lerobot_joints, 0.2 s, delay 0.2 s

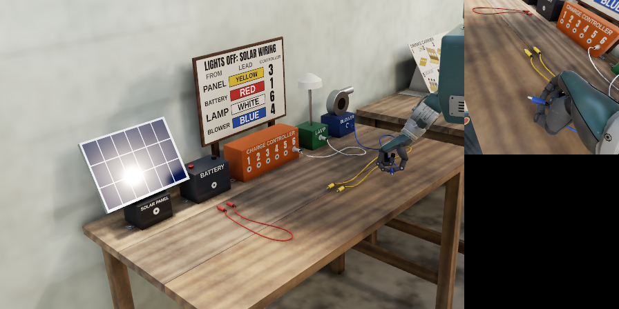R joints 25 84 -82 120 3 -8 82, 309 -223 27, -11 33 -94, 94 33 1, 1, tips 18 34 106, 18 57 108, 6 44 70, -10 40 62, -21 40 56. Torso joints 780. Base. Camera -142 1358 770, 53 -76 -37, -84 -54 -8
{"j1.pos": 25.4, "j2.pos": 84.0, "j3.pos": -82.4, "j4.pos": 119.8, "j5.pos": 2.8, "j6.pos": -8.5, "j7.pos": 82.0, "grip.pos": 1, "thumb_x.pos": 17.7, "thumb_y.pos": 34.4, "thumb_z.pos": 105.6, "index_x.pos": 18.5, "index_y.pos": 56.7, "index_z.pos": 107.8, "middle_x.pos": 5.9, "middle_y.pos": 43.6, "middle_z.pos": 69.6, "ring_x.pos": -9.8, "ring_y.pos": 40.3, "ring_z.pos": 62.1, "little_x.pos": -21.2, "little_y.pos": 39.6, "little_z.pos": 56.2, "t1.pos": 780.3, "forward.pos": 0.0, "left.pos": 0.0, "turn_left.pos": 0.0}

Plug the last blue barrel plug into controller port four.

{"j1.pos": 25.7, "j2.pos": 80.5, "j3.pos": -74.5, "j4.pos": 126.4, "j5.pos": 7.2, "j6.pos": -31.4, "j7.pos": 96.5, "grip.pos": 1, "thumb_x.pos": 17.6, "thumb_y.pos": 36.6, "thumb_z.pos": 104.1, "index_x.pos": 19.0, "index_y.pos": 52.1, "index_z.pos": 105.7, "middle_x.pos": 6.0, "middle_y.pos": 43.6, "middle_z.pos": 65.7, "ring_x.pos": -9.8, "ring_y.pos": 41.3, "ring_z.pos": 57.7, "little_x.pos": -21.0, "little_y.pos": 40.4, "little_z.pos": 52.7, "t1.pos": 780.2, "forward.pos": -0.1, "left.pos": 0.0, "turn_left.pos": 0.0}
